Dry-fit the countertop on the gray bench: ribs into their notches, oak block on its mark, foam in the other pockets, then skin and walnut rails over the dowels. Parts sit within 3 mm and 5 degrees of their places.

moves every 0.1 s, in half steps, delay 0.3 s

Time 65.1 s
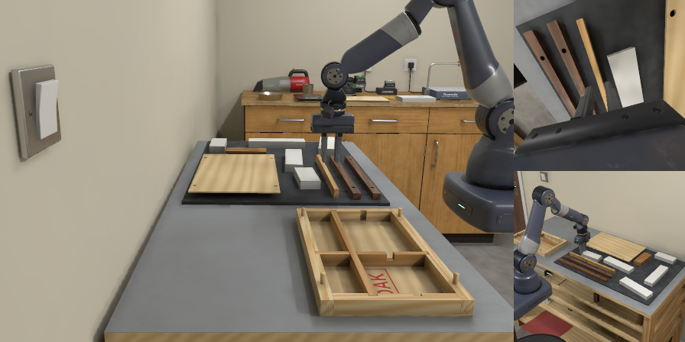C515 R551585577500600499400500499023e615470567

R500520517
R501506504
hold
hold
hold
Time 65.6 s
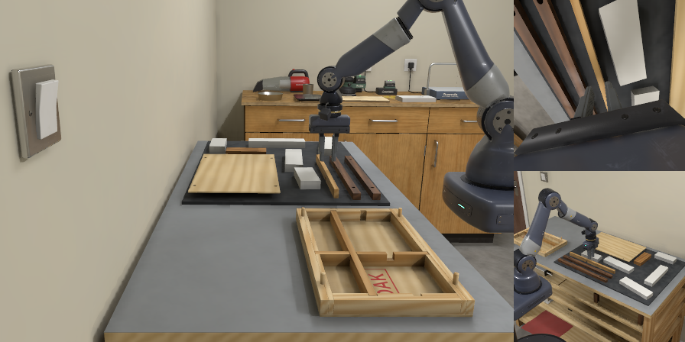C515 R551588592500600499400500498023e612473576

hold
R501498498
R501500498
R501500498
hold
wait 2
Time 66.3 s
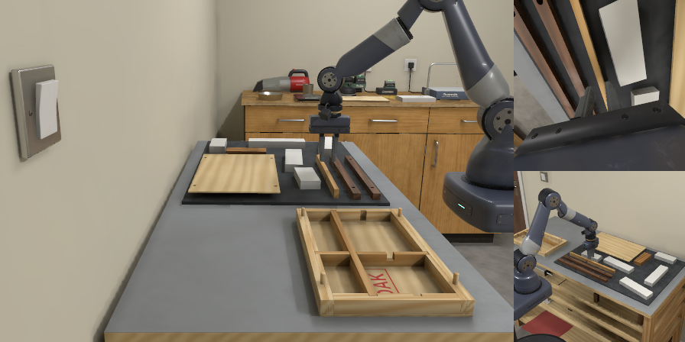C515 R551589592500600499400500498023e612473576

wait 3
R500514500
R498530499
R498534499
R500528500
R500526500
R500522500
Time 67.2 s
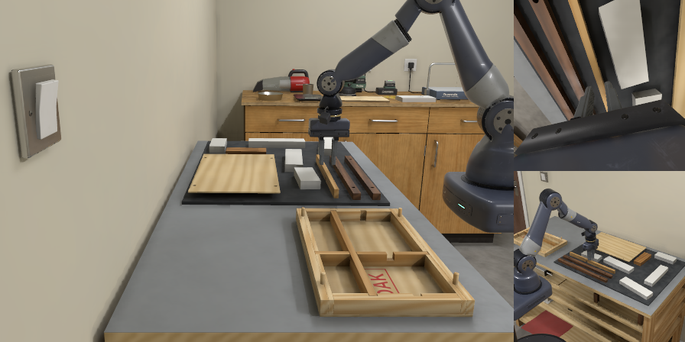C515 R551592591500600499400500499023e610474576

R502512501
R502502501
hold
R502498501502500501477
hold
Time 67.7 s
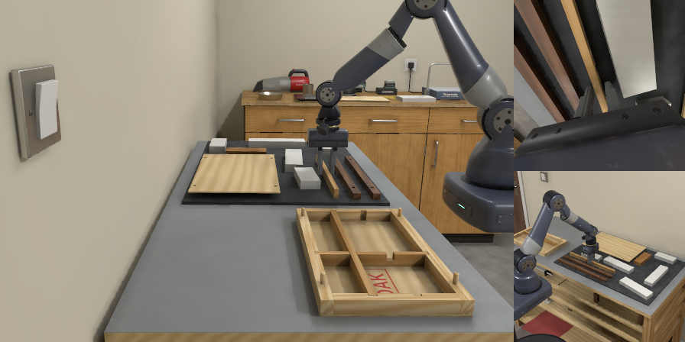C515 R551599591500600499400500499023e606477577

hold
hold
hold
hold
R500474500
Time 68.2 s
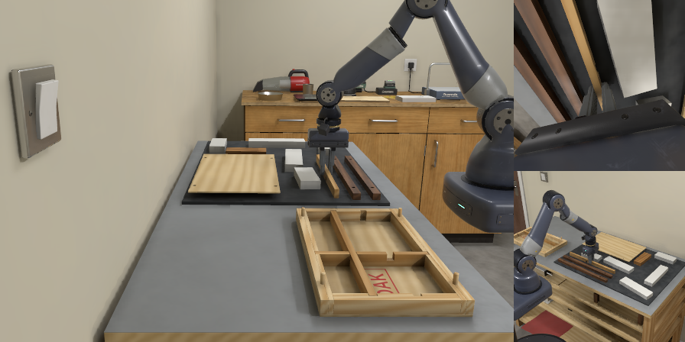C515 R551598591500600500400500499011e606477577

R501446498
R504426484
R506424466
R508448431
R510480397498500499500
R512496381
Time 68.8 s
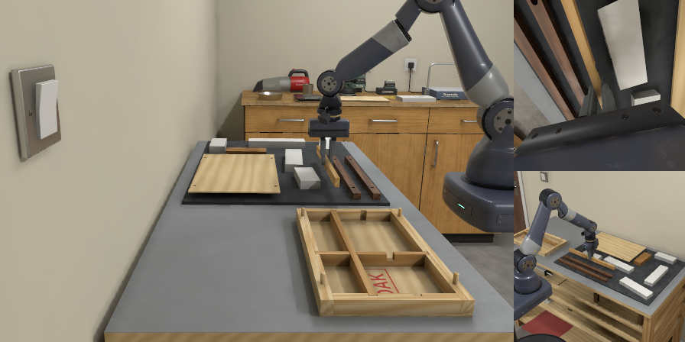C515 R551589590500600500400500499011e612473575

R512498381
R514500381
R512500379
R512500381
R514500381
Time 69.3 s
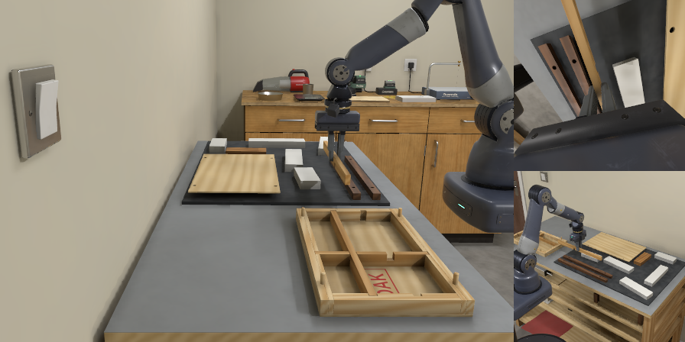C515 R553582564500600500400500499011e618469563

R514500381497502501500
R512498381
R512498381498500499500
R512500381
R512500381
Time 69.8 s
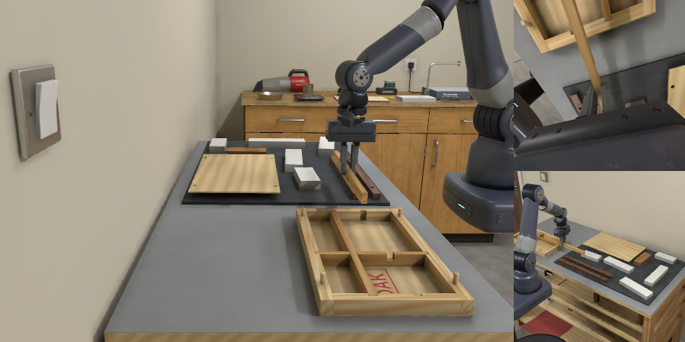C515 R556582531500600500400500499011e619469550

R512498381
R512498381
R512500381
R511498383
R512502387496502499500
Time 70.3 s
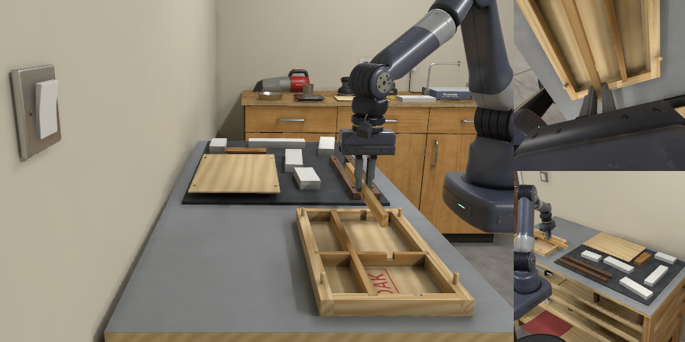C515 R559582498500600500400500499011e617474536

R511518406
R507534430497500501500
R504540461
R502536488
R502522501
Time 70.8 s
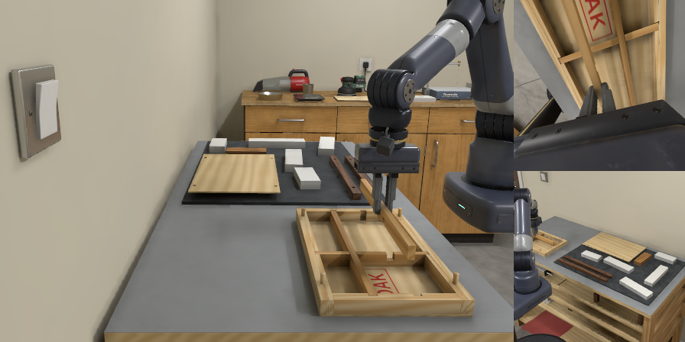C515 R562583469501600499400501500011e615483520

hold
hold
hold
hold
hold
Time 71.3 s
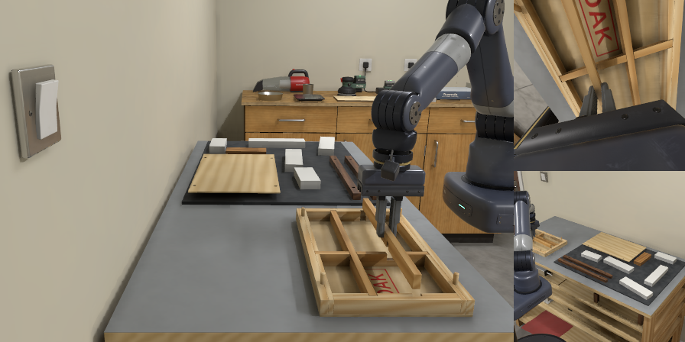C515 R563592462500600498400500500011e613488515

R501498504
hold
hold
R501498503
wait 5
R502500501500498500500
R503502499500496500500
R503506499
R502508501
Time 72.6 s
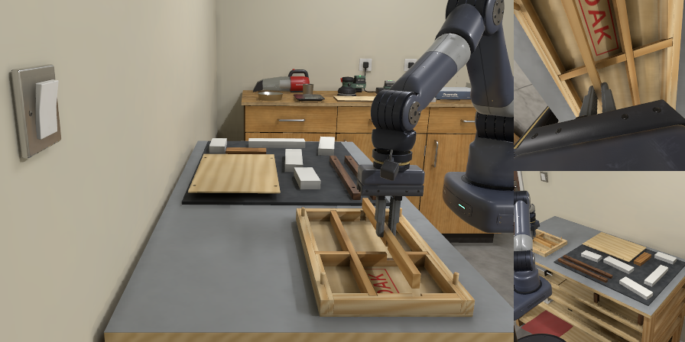C515 R562592462500600498400500500011e613487515

R501506504
R502504507
R502506507
R501508503
hold
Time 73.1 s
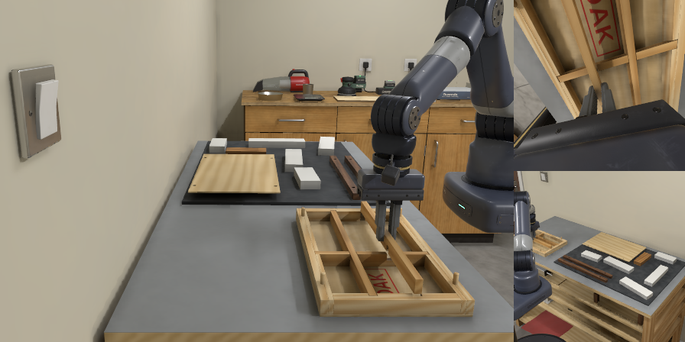C515 R563594462500600498400500498011e612488515

hold
hold
R501500503
R501502503502500501500
R502506501
R500506500502500501500
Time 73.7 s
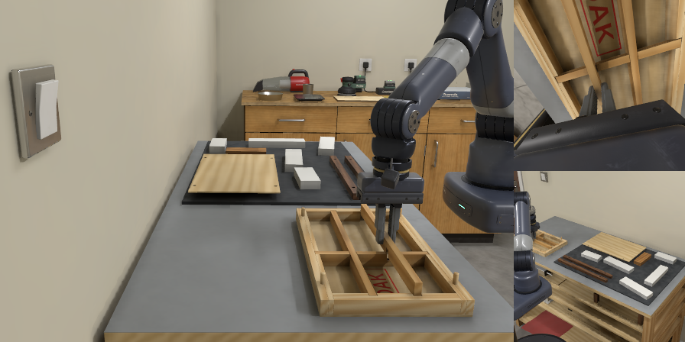C515 R563595463500600498400500498011e612489514

R500506500
R501506503
R501508503
R501508503
R502506501
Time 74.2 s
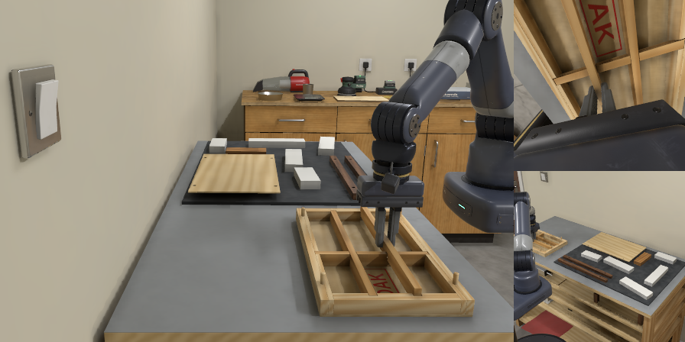C515 R563597462500600500400500498011e611490513

R502506501
R501504503
R501502503
hold
hold
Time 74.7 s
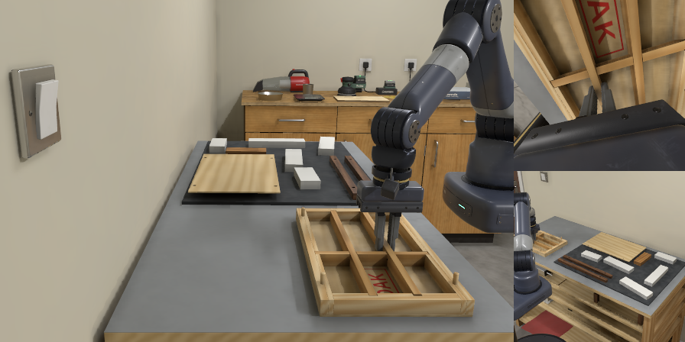C515 R563599462500600500400500498011e611491513

R502498501500500500510
R502498501500500500509
hold
hold
hold
hold
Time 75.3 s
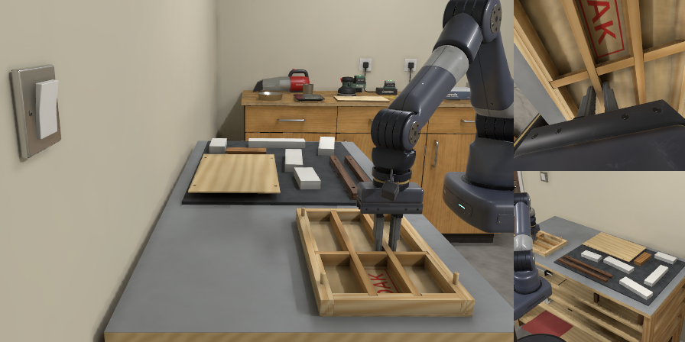C515 R563600462500600500400500498020e610491512

R501472503
R498444506500502500503
R487430525500510500500
R472436547500520500505
R453462575500532500500
R438488594500544500505
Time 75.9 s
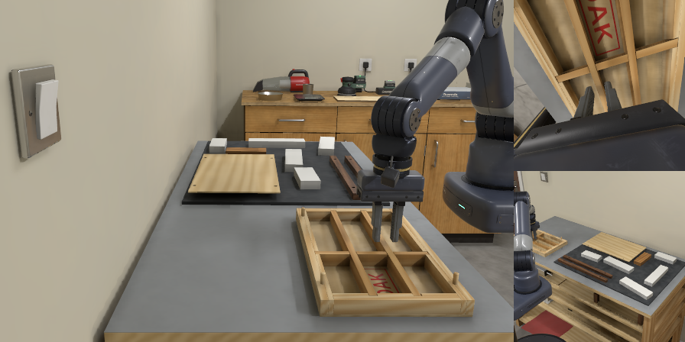C515 R562592463500600500400500500023e612489514

R432500603500548500500
R432500605500548500505
R432502603500548500500
R432502603500548500505
R434502604502546501500
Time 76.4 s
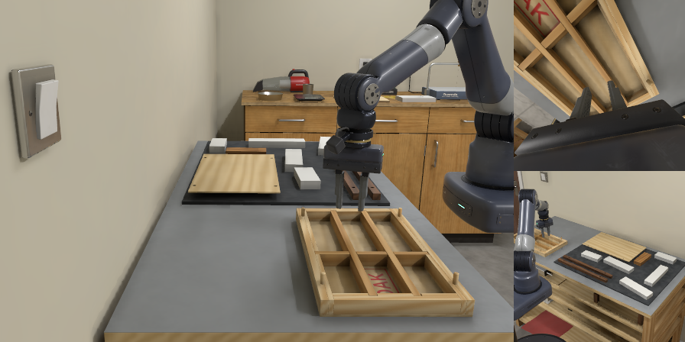C515 R547586486500600500406500535037e608484526

R432500603501546503505
R432500603499548502500
R434500604500548500505
R434502604500548500500
R432502603502546501505
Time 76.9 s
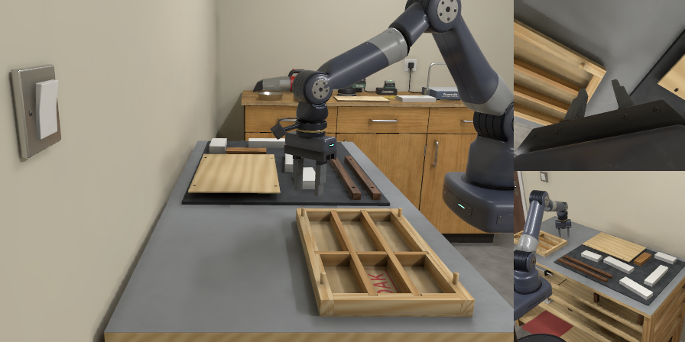C515 R528587513500600499431500572048e599486539

R432500603502546501500
R434500604499548502504
R435500602499548502500
R440500595502544501500
R452502574502534501500
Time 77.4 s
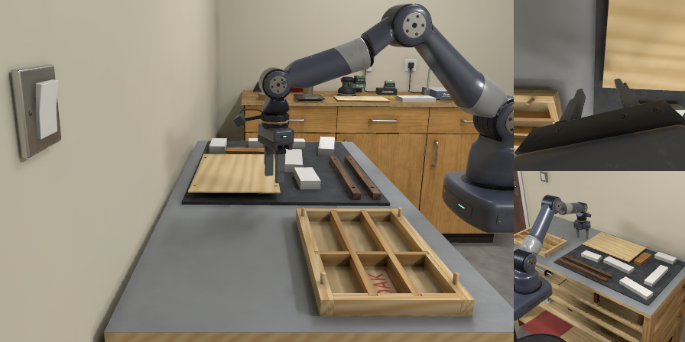C515 R510587541500600500469501595061e588494551

R469500550499522502500
R486498527499512502500
R497498509500504500503
hold
hold
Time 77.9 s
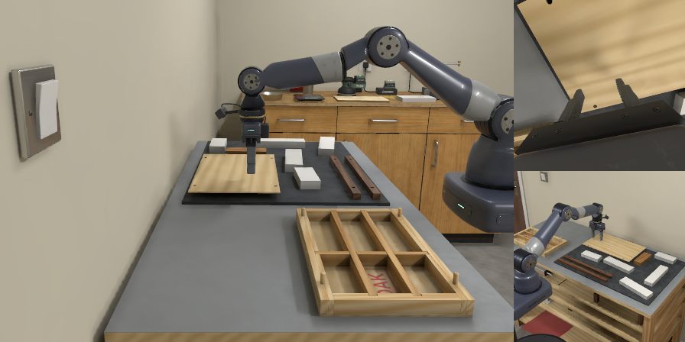C515 R496588562500600499501501600062e579506562

hold
hold
hold
hold
hold
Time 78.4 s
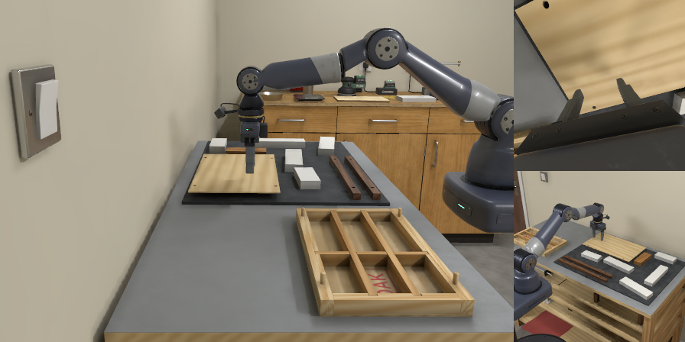C515 R496588562500600499502501600065e578507563

hold
R503498499
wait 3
B500498500
B500491500
B501480500
B502469500
B503460501
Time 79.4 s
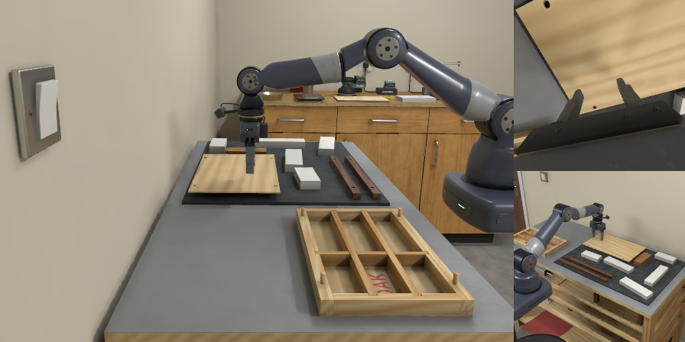C515 R496588562500600499502501600065e579507563

B503452501
B503445501
B503440500
B503436500
B503433501
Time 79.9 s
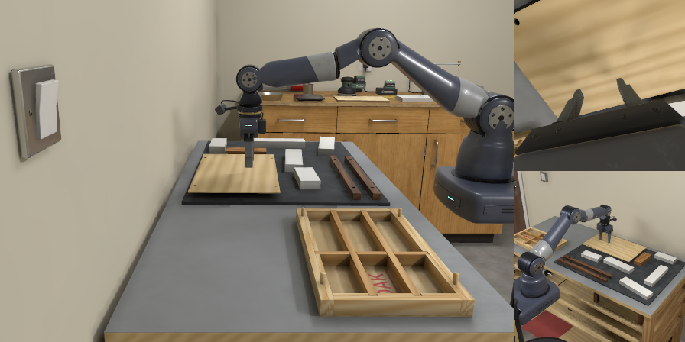C515 R495588576500600499501501600065e577507581

B504432501
B504434500
B503438500
B503442501
B503448501
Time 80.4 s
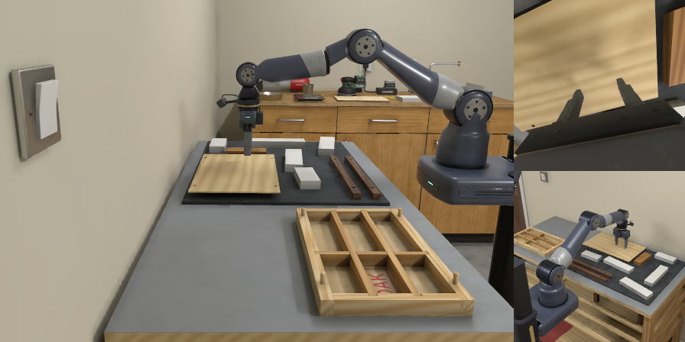C515 R493588614500600499501501600065e575507615

B503456501
B502466500
B501475500
B501485500
hold
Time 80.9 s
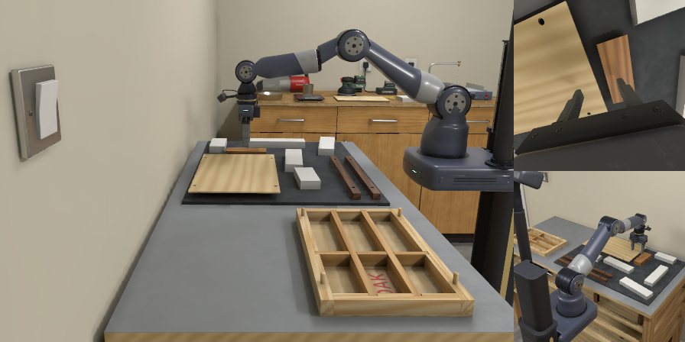C515 R491588644500600499501501600065e573507645

hold
hold
hold
hold
hold
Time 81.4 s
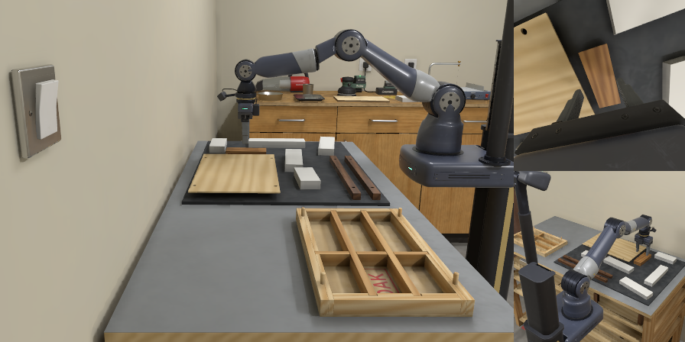C515 R491588651500600499501501600065e573507652

hold
R504518508
R506538513
R505540510
R502530505
R503518503
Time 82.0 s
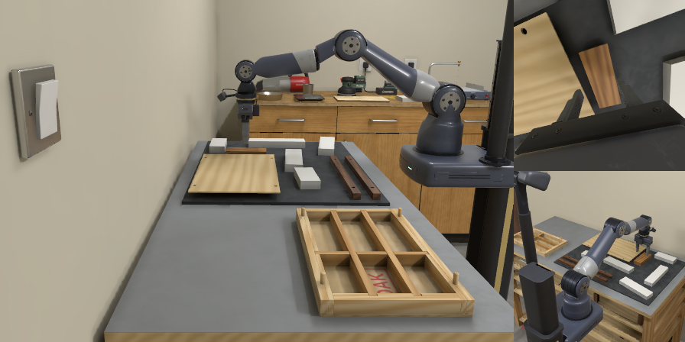C515 R491588651500600499501501600065e573508653

hold
R502498501
R500498500500500500460
R500498500500500500460
R502498501500500500460
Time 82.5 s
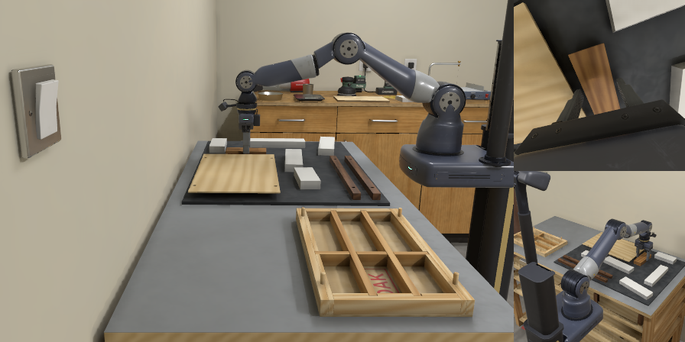C515 R491597653500600499501501600065e572510653

R504498501500500500490
R504498501500500500490
R502498501500500500490
hold
hold
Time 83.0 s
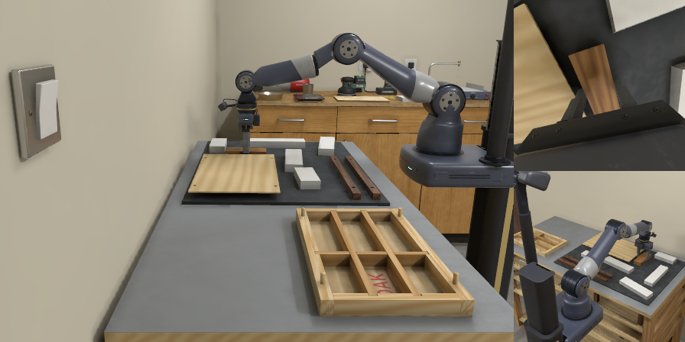C515 R491596653500600499501501600053e572510653

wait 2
R502470501
R505440498500502500500
R512420485499508502500
R521422467499514502500
R539448433501528503500
R554482405501540503500
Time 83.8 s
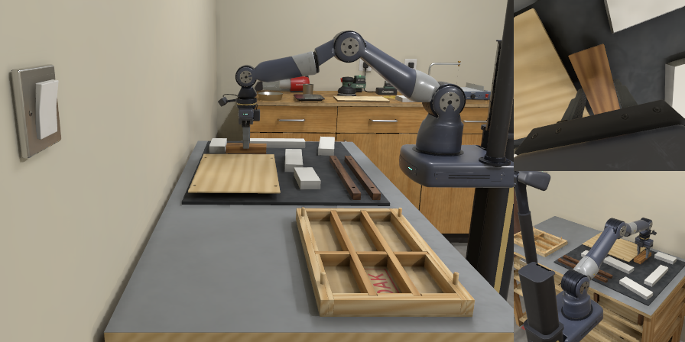C515 R491590652500600499502501600053e573507653

R561500390501546503500
R563500391499546502500
R563500393499546502500
R562500395499546504500
R563500393499548504500
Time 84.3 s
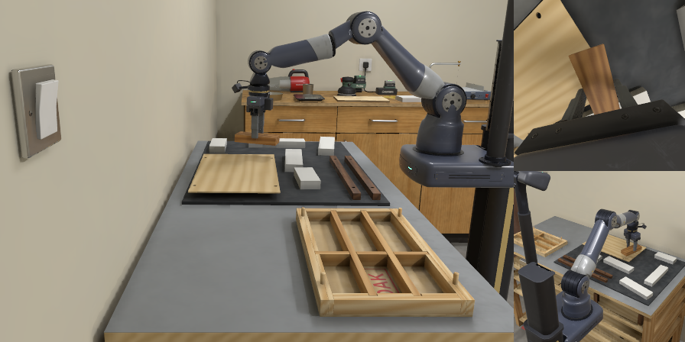C515 R502580632498600500530500595053e583493643

R563498391499548504500
R561500390497548503500
R561500392497546503500
R560500394497546503500
R563500393499546504500
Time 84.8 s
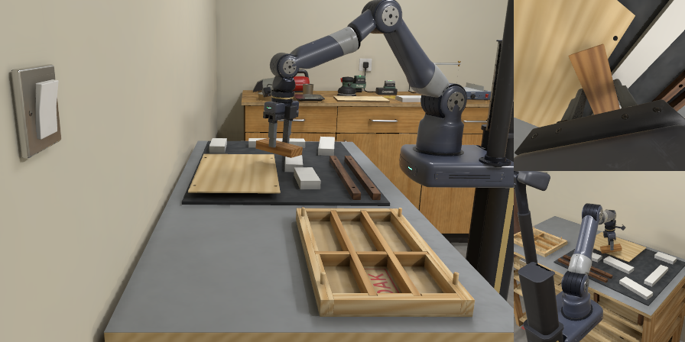C515 R519581602495600502568502573053e593486630

R562500395498546506500
R562500395496548505500
R559500396496546505500
R557500402497544503500
R545498423497534503500
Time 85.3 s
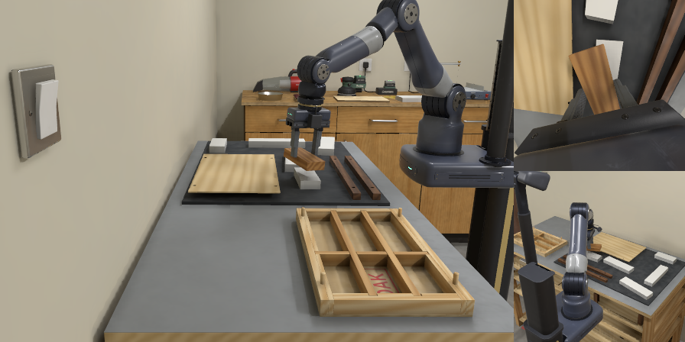C515 R533581575493600503591505541053e601485616

R532498448497524503500
R516498474497512501500
hold
hold
R501496503
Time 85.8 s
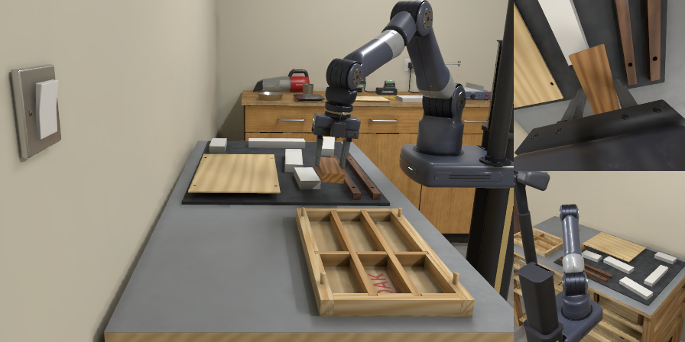C515 R548582549490599504600510502053e607489604

hold
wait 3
R501498504
hold
hold
hold
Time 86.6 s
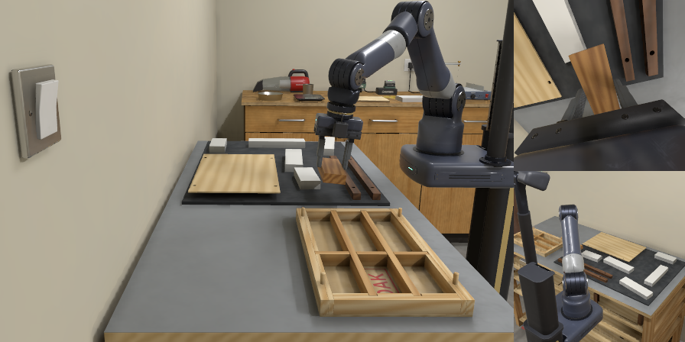C515 R549582548490599503600510501053e607489603

B500502500
B500508500
B499517500
R503498499 B498526500
B498535501
B498543501
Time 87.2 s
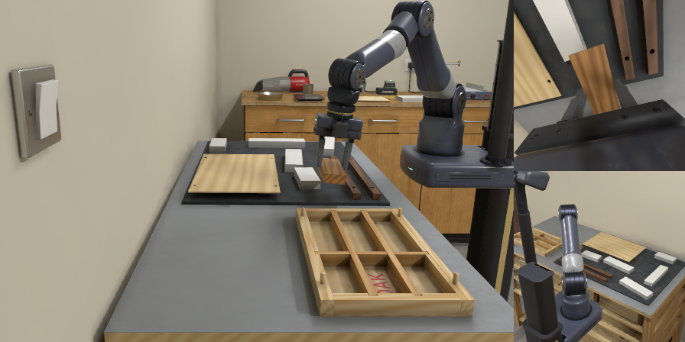C515 R548582546490599503600510501053e607489602

B498549501
B497555501
B497560501
B497564501
B497567501
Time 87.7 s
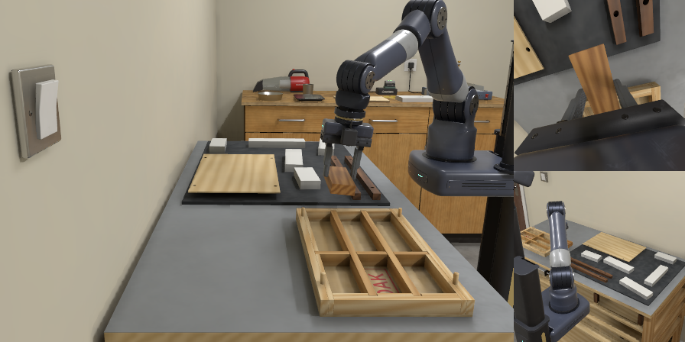C515 R550582526490599503600510501053e608489582

B496569501
B496569501
B497568501
B497567501
B497563501
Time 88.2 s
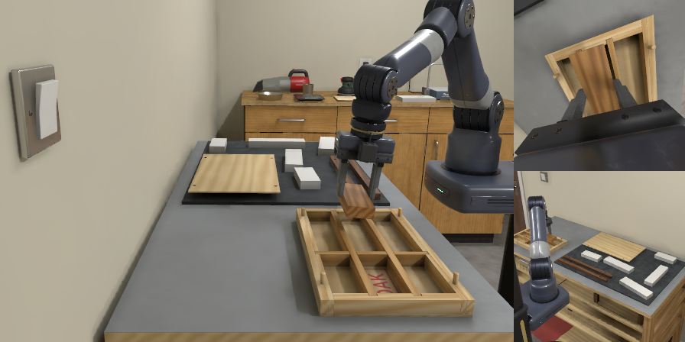C515 R553582490490599503600510501053e611489546

B497560501
B497554501
B497547501
B498540500
B499532500
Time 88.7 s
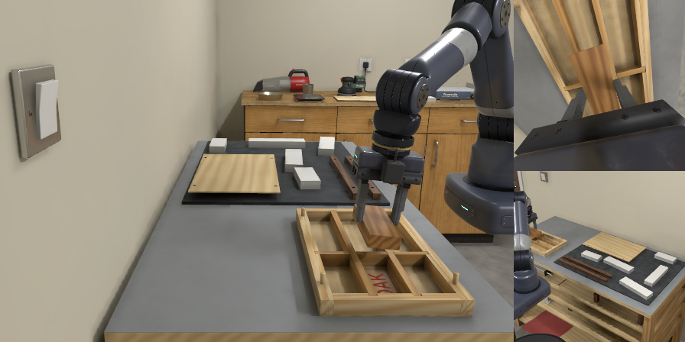C515 R556582451490599503600510502053e614489510

B499524500
B499515500
hold
hold
hold
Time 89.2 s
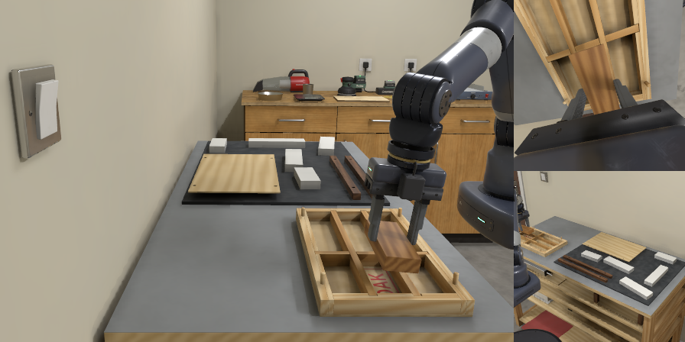C515 R557582434490599503600510502053e615489490

hold
hold
hold
hold
R493508506500502500500
